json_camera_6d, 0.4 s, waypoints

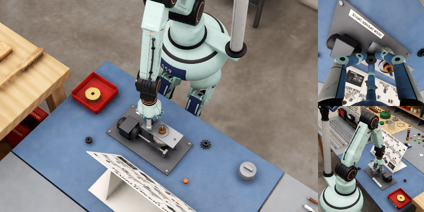R -36 60 1876, 0 56 83, 84 45 -31, 22, tips 0 -19 145, 17 9 146, -16 10 146. Base. Camera 1711, 0 -55 -84
{"arm": {"position": [-0.036, 0.060, 1.876], "rotation": [0.547, -0.697, 0.464, 0.837, 0.454, -0.305], "gripper": 0.022, "thumb": [0.000, -0.019, 0.145], "index": [0.017, 0.009, 0.146], "middle": [-0.016, 0.010, 0.146]}, "base": [0.000, 0.000, 0.000]}

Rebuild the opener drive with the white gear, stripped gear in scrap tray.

{"arm": {"position": [-0.036, 0.059, 1.876], "rotation": [0.999, -0.037, 0.025, 0.045, 0.834, -0.550], "gripper": 0.007, "thumb": [0.000, -0.007, 0.139], "index": [-0.001, -0.001, 0.135], "middle": [0.002, -0.001, 0.135]}, "base": [0.000, 0.000, 0.000]}
